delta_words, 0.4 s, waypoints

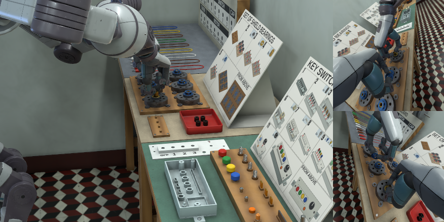R -37 673 1696, 0 100 0, 58 0 81, 1, tips 24 42 133, 27 72 135, 9 56 79. L -75 645 1820, 0 100 0, -70 0 71, 6, tips 24 -38 134, 27 -73 136, 9 -55 83. Base. Camera 707, 0 40 92, 100 1 0

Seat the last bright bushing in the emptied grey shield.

R left 1 down 10 near 1 close 1t501503499i500496499m500499501 L right 0 close 6t501496498i500503499m500500499 B500500500
